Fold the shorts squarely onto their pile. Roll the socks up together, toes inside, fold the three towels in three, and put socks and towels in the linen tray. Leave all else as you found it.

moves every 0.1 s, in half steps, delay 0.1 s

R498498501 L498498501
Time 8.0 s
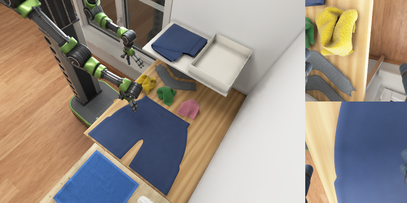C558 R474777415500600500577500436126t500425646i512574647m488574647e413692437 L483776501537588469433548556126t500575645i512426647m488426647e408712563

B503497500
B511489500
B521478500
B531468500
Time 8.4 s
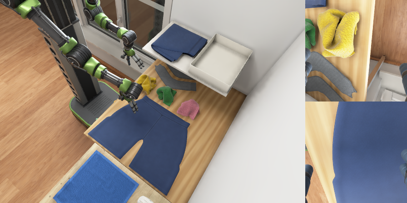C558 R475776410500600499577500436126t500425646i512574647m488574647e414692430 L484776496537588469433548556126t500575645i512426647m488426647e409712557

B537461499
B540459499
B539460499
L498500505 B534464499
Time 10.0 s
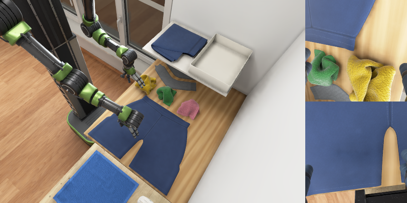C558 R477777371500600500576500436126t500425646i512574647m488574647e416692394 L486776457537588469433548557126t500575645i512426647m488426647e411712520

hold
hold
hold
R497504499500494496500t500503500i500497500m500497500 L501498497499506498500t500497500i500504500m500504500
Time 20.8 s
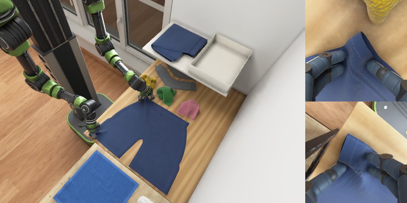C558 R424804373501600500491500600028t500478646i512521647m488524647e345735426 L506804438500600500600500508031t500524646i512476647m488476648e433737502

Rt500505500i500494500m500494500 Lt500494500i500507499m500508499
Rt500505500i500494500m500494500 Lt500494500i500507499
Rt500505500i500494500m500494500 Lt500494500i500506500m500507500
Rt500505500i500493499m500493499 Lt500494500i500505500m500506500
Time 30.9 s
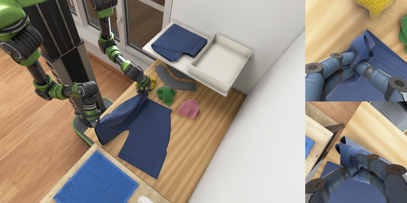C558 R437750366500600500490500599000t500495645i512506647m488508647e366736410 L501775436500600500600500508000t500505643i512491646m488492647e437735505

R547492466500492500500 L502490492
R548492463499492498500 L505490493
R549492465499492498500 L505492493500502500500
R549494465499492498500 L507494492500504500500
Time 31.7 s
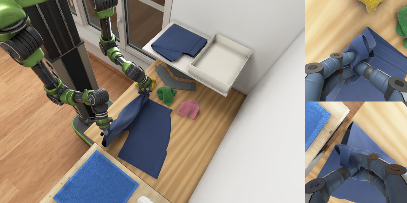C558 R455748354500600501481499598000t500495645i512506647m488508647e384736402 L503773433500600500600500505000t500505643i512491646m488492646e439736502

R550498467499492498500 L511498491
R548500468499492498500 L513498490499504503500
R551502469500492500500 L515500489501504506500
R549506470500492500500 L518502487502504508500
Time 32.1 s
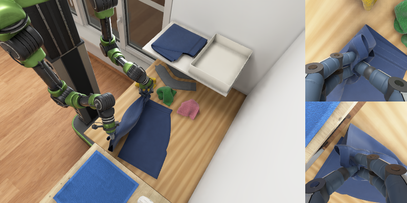C558 R463748349500600500477500597000t500495645i512506647m488508647e392735398 L505773431499600500600501503000t500505643i512491646m488492646e440736499

R550510471500492500500 L521504488502504508500
R550514471499492498500 L523504487502504508500
R550518474499492498500 L525506488502504508500
R550520474499492498500 L527506487504502507500
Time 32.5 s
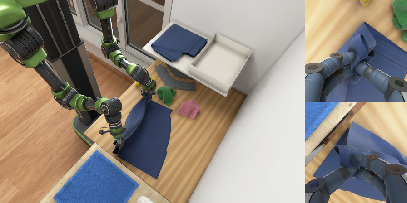C558 R472751344500600501472499596000t500495645i512506647m488508647e398733395 L509773429494600502600506500000t500505643i512491646m488492646e444737494

R548522475499492498500 L527506487504502507500
R548522475499492498500 L527508487502502508500
R548524475499492498500 L529508486502504508500
R548524475499492498500 L527508487502504508500
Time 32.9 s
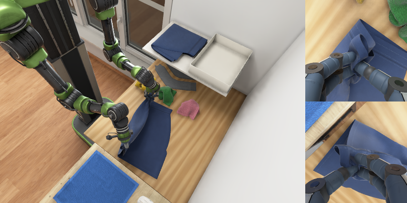C558 R480755339500600500467500595000t500495645i512506647m488508647e404731392 L514775427489599504599511499000t500505643i512491646m488492646e448737488

R546526476500492500500 L527508487502504508500
R546526476500492500500 L526508485503504510500
R546528476499492498500 L526508485503504510500
R546528476499494498500 L526508485504504511500
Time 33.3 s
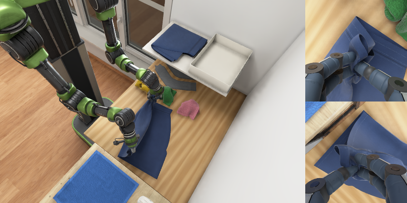C558 R489759335500600501463499593000t500495645i512506647m488508647e409728389 L518777424484598506599516497000t500505643i512491646m488492646e453736483

R546528476499494498500 L524510486503504514500
R546528476499494498500 L525508488504504516500
R544530477499492498500 L525508488504504516500
R542532476500492500500 L525508488504506516500
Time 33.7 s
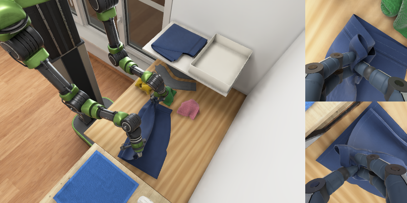C558 R497764331500600500460500591000t500495645i512506647m488508647e415725386 L523778422476597509597525495000t500505643i512491646m488492647e460735477

R540534477500492500500 L523510487504506516500
R538536478500492500500 L523510487505506518500
R537536481499494498500 L521510488505504518500
R532532484499494498500 L517508490504504516500
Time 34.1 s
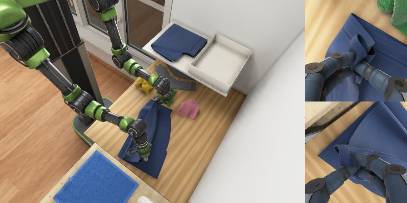C558 R504771327500600501455499589000t500495645i512506647m488508647e420721383 L527780420467593513594535493000t500505643i512491646m488492647e467732472

R523526487 L513504495502502512500
R514514492499496498500 L508502498
hold
R500500500
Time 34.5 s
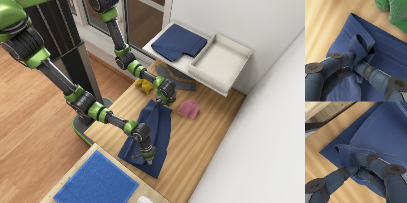C558 R508775325500600500453500588000t500495645i512506647m488508647e423719381 L529781419460591515591541493000t500505643i512491646m488492647e471731469

hold
hold
hold
hold
hold
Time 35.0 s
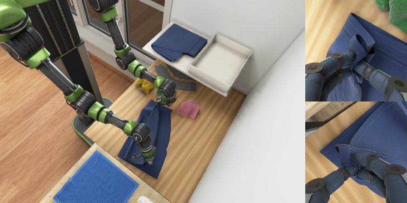C558 R508775325501600500453500588000t500495645i512506647m488508647e423719381 L529782418460591514591541493000t500505643i512491646m488492647e471731469

R497498499
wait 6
R498500501 L498502501
R498512501e505510497 L498514501e504514495
R498532501e505528497 L498532501e504530495
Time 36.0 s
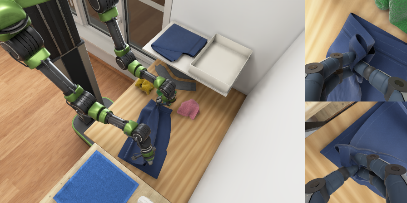C558 R508776324501600500453500588000t500495645i512506647m488508647e423720381 L529783418460591514591541493000t500505643i512491646m488492647e471731469

R498550501e505542497 L498550501e504544495
R498560501e505548497 L498560501e502550496
R498558501e505548497 L498558501e502550496
R498552501e505548497 L498550501e502550496
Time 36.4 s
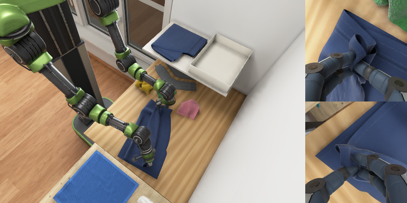C558 R508785324501600500453500588000t500495645i512506647m488508647e423728381 L529792418460591515591541493000t500505643i512491646m488492647e471739469

R498540501e505548497 L498540501e504550495
Re505538497 Le504538495
L498510501
hold
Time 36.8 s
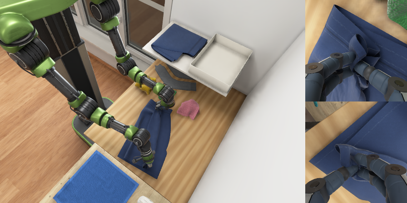C558 R508790324501600500453500588000t500495645i512506647m488508647e423735381 L529797418460591514591541493000t500505643i512491646m488492647e471746469

hold
hold
R500504500500500504500 L498500501502500503500
R502510499501500506500 L501502502504500507500
R504518495503500510500 L504504502504500511500
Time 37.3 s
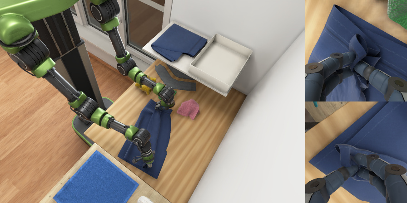C558 R509791324499600500453499588000t500495645i512506647m488508647e424734380 L529797419459590515590542493000t500505643i512491646m488492647e471746469

R506524494502500512500 L507508501506502515500
R509526492503500514500 L508508502505502518500
R508526493503500514500 L506508503505500518500
R506522494502500512500 L506506503506500515500
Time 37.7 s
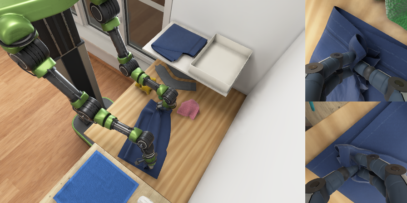C558 R510796323491600502453494588000t500495645i512506647m488508647e430728377 L530798419451585518586551494000t500505643i512491646m488492647e476743466

R505518497500500509500 L504504502504500511500
hold
L498498501502500503500
L498498501
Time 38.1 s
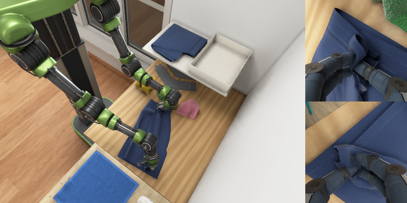C558 R511798322487599503453492588000t500495645i512506647m488508647e434725376 L531799419446582520583556495000t500505643i512491646m488492647e479742464

hold
hold
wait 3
R495498503
hold
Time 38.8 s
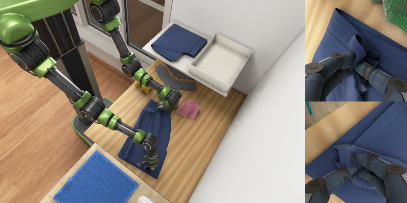C558 R511798323487599503453492588000t500495645i512506647m488508647e434725376 L531799419446582520583556495000t500505643i512491646m488492647e479742464

hold
hold
R500498500501500502500t500529481i500474486m500476487 Lt500475484i500522488m500524487
R502498499t500516489i500486491m500487492 L502498499t500487492i500511494m500513493
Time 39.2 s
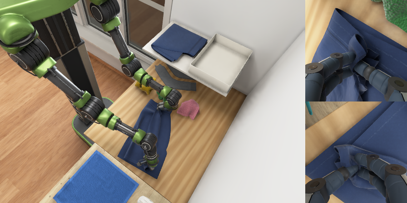C558 R511798323487599503453491588000t500495645i512506647m488508647e434725376 L531799419446582520583556495000t500505643i512491646m488492647e479742464

R505496497t500491499i500510499m500509499 L506498499t500511500i500491499m500491499
R507498496t500473501i500524500m500524500 L510498497t500529502i500476500m500476500
R509496495t500468502i500527501m500528501 L510498497t500532503i500473501m500472501
R509496495i500524500 L510496497t500526502i500478501
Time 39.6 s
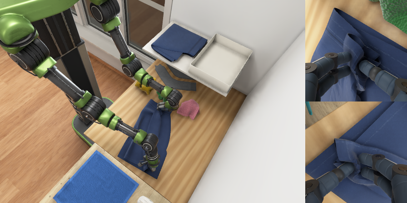C558 R512798322486599503453491588031t500475646i512523647m488525647e436722375 L533799418446582520583556495034t500526645i512474646m488475647e481741463

R507494496500500496500t500489500i500512500m500510500 L511494496i500490500m500490500
R507494496499500494500 L511494496t500506500i500498500
R505492497498500492500i500501500 L509494495
R505492497497500490500 L509494495m500501500
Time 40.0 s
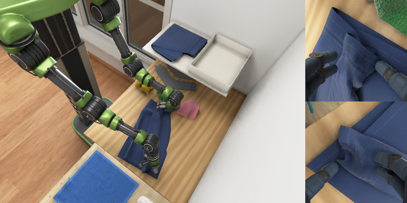C558 R514797321489599503453492588053t500464646i512535647m488535647e436722374 L535798418446582520583556495056t500538645i512465646m488465647e482740462

R504492500499500489500 L509492495t500498500
R504490500499500489500 L510490497t500497500
R503490498498500492500 L508490498
R503490498498500492500 L508490498
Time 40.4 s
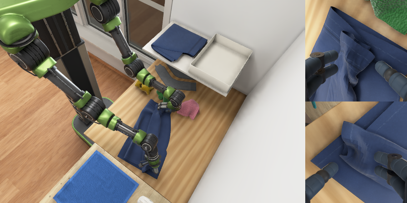C558 R515796321495600502453496588053t500464646i512534647m488535647e434724375 L536797417446582520583556495054t500537645i512466646m488466647e484739461

R502490499498500492500 L508490498
R503490498498500492500 L507490496
R502490499499500494500 L505490497
R502492499499500494500 L503492498
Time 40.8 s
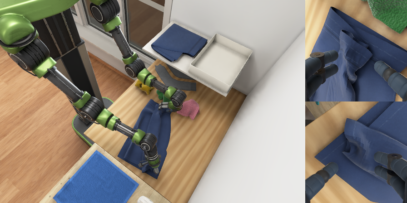C558 R516795320499600500453499588053t500464646i512534647m488535647e433726376 L538796416446582520583556495053t500536645i512466646m488466647e485738460

hold
hold
hold
R496494505t500496500i500504500m500504500 L495496496496502493500t500504500i500495500m500495500
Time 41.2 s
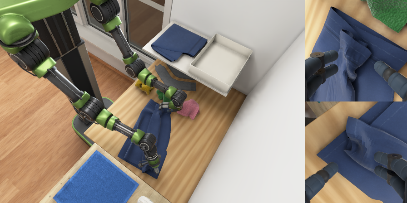C558 R517794320500600500453500588053t500464646i512534647m488535647e432727376 L538795416446582520583556495053t500536645i512466646m488466647e486737460

R493490508497500499500t500488500i500513500m500512500 L491494492492502486500t500512500i500487500m500487500
R491484512496498498500t500480500i500521500m500520500 L485490486489504476500t500520500i500479500m500479500
R488480516495498496500t500481500i500520500m500519500 L480488481485506469500t500519500i500481500m500481500
R485480518494498497500 L476488479482508464500
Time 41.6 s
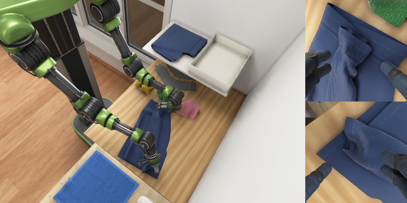C558 R515792322502600498452503588092t500445646i512554647m488553647e429729378 L537794413459590516590543490092t500555646i512446647m488446647e480741462

R484482521494498497500 L476488479481508463500
R484486521494496497500 L475490480483508462500
R484488521494496497500 L476490482483508462500
R482492522493496495500m500501500 L476492482483508462500
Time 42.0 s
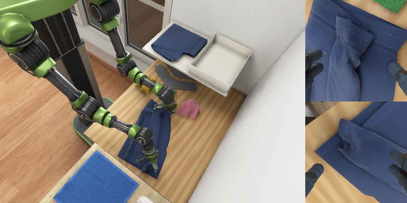C558 R513790325504600495451506587098t500442646i512557647m488557647e425734382 L534793410478597509596524483098t500558646i512443647m488443647e469747469

R480494525491498496500 L474492483483508462500
R475498533489498493500 L468492484484508461500
R470500540486496492500 L462492485486508460500
R466502542482496489500 L458492487488506459500
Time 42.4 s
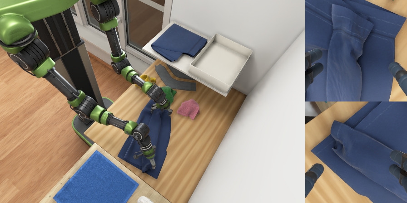C558 R510790329507599489450513585098t500442646i512558647m488557647e418740387 L530792407501600501597500477098t500558645i512443647m488443647e458750477

R470506540482496489500 L460494491488506459500
R476516530483496491500 L469504495489506465500
R485528518487498494500 L482516497491504473500
R493536508 L492526498
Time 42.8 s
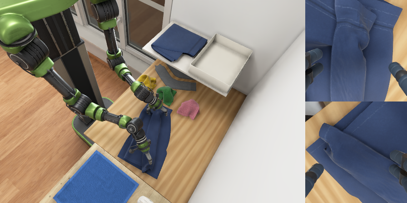C558 R506792334513597480449524582098t500442646i512558647m488557647e409745393 L525792405522597495594478475098t500558645i512443647m488443647e450752485

R498534504 L499530498498502492500
R499524503 L500524500
hold
hold
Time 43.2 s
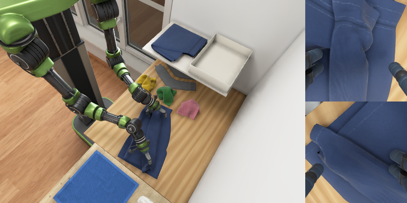C558 R506797335514597478449526582098t500442646i512558647m488557647e408745393 L525796405525597493593474474098t500558645i512443647m488443647e449752486

hold
hold
hold
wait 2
R499498498 L500498500
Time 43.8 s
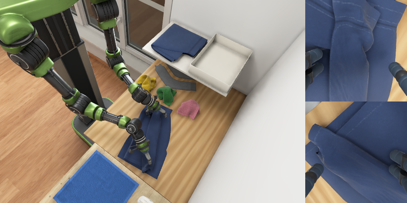C558 R506797335514597478449526582098t500442646i512558647m488557647e408745393 L525796405525597493593474474098t500558645i512443647m488443647e449752486

hold
hold
R500498500
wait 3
R503502501 L502504499
R506506499 L506508499
R516506496 L516508496
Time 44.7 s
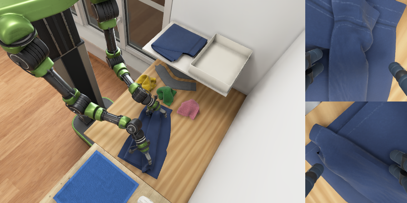C558 R506797335514597478449526582098t500442646i512558647m488557647e409745393 L525797405525597494593474474098t500558645i512443647m488443647e449752486

R526504492 L527504494
R532502491 L534502490
R536500491 L536500491
R538498490 L538498490
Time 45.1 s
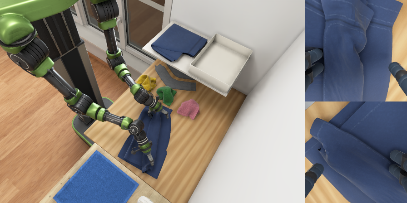C558 R511798333514597478449526582098t500442646i512558647m488557647e414742391 L530798403525597494593474474098t500558645i512443647m488443647e452752483

R538496490 L536498491
R536496491 L538496490
R536496491 L538496490
R536494491 L535494489
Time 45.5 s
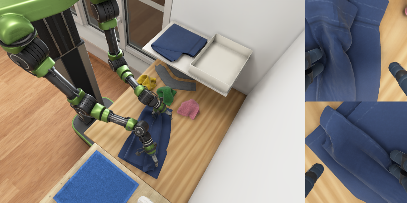C558 R517798331514597478449525582099t500442646i512558647m488558647e421738389 L537798402525597494593474474099t500558645i512443647m488443647e455751479

R536494491 L536494491
R536492491 L536492491
R534490492 L536490491
R530490492 L530490492
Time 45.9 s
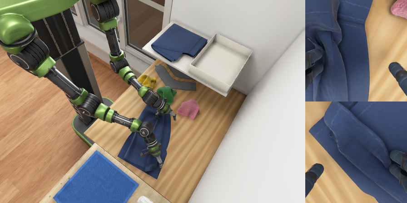C558 R523797330513597478449525582099t500442646i512558647m488558647e428734387 L543797400525597494593474474099t500558645i512443647m488443647e459750475

R522492494 L524492493
R514494497
hold
R500496500 L500496500
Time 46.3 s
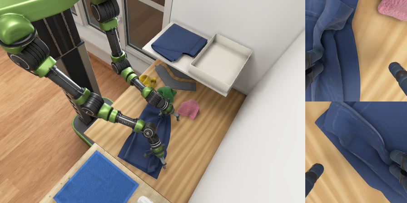C558 R528796329514597478449526582099t500442646i512558647m488558647e431731386 L547796399525597494593474474099t500558645i512443647m488443647e461749473

hold
hold
hold
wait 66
Re500506500 Le502506496
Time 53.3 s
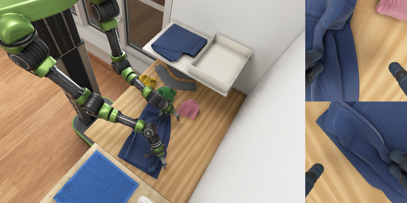C558 R528796329514597478449526582099t500442646i512558647m488558647e431731385 L547796399525597493593474474099t500558645i512443647m488443647e461749473

R498496501e500516500 L498496501e502514496
Re497528499 Le502524496
Re497536499 Le504532495
Re497544499 Le506540494
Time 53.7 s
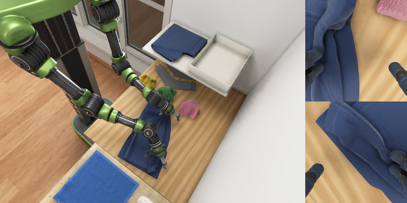C558 R528796329514597478449526582099t500442646i512558647m488558647e430735386 L547796399525597494593474474099t500558645i512443647m488443647e461753473

Re497548499 Le505544493
Re498550501 Le507546492
Re500550500 Le507548492
Re502548499 Le508546491
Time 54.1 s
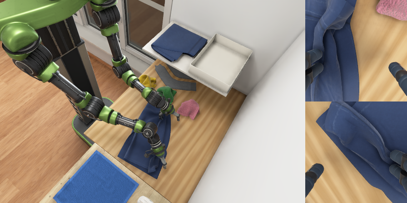C558 R528796329514597478449526582099t500442646i512558647m488558647e430743386 L547796399525597493593474474099t500558645i512443647m488443647e462761472

R498498501e502544499 L498500501e508542491
Re503536498 Le508536491
R498500501e503528498 Le507528492
Re503518498 L498500501
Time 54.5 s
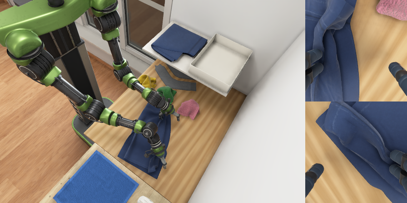C558 R528796329514597478449526582099t500442646i512558647m488558647e430750386 L547796399525597493593474474099t500558645i512443647m488443647e462767471

hold
hold
L497498499
hold
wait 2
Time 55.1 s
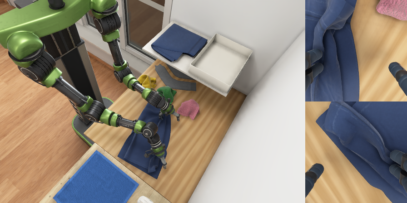C558 R528796329514597478449526582099t500442646i512558647m488558647e430752386 L547796399525597493593474474099t500558645i512443647m488443647e463769471

R503498498499500498500 L504498500
R509498495496500498500 L511498499
R518496492494500497500 L520498495499500498500
R525496488493502495500 L528500493498500497500
R532496487493502495500 L534500492
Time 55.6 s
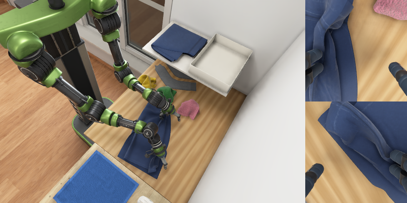C558 R530796328515596476450528582099t500442646i512558647m488558647e432750386 L549796398525597493593474474099t500558645i512443647m488443647e464768470

R532496487493502495500 L534500492498498497500
R532496487493502495500 L536498491
R529496486491504496500 L534498490498500497500
R529496486490504494500 L534498490500500496500
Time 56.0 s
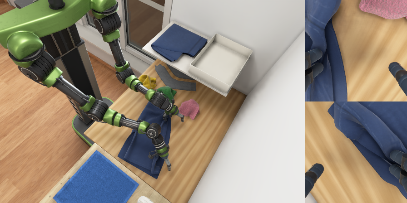C558 R535796325517594472451533581099t500442646i512558647m488558647e436746385 L556796397527596493593472475099t500558645i512443647m488443647e468767467

R529496486492504493500 L534498490500500496500
R529496486492502493500 L534500492500500496500
R527496487493502495500 L536498491497500495500
R527494487493502495500 L534498492
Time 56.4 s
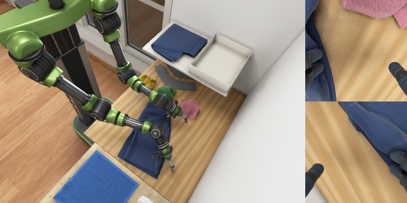C558 R541795323519592467454538580099t500442646i512558647m488558647e441741384 L562796395529595492592470475099t500558645i512443647m488443647e471765465

R525496488494502494500 L534500490498500497500
R526494490494502494500 L534498490499500494500
R526496490494502494500 L534500490
R520496491494502497500 L528500493
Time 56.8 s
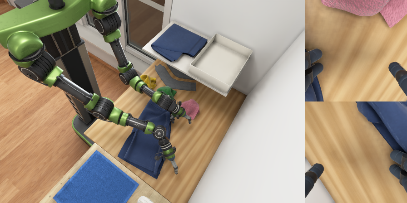C558 R546795320522591463457542579099t500442646i512558647m488558647e446735382 L568796393531595491591468476099t500558645i512443647m488443647e474763463

R515496494495502496500 L522498494498500497500
L512498498
L504498500499500498500
L500498500
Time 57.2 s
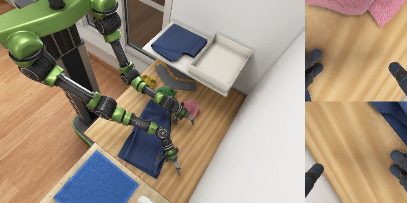C558 R549795319523589461458545579099t500442646i512558647m488558647e449731382 L572796392533594491591466476099t500558645i512443647m488443647e476762462

hold
hold
hold
hold
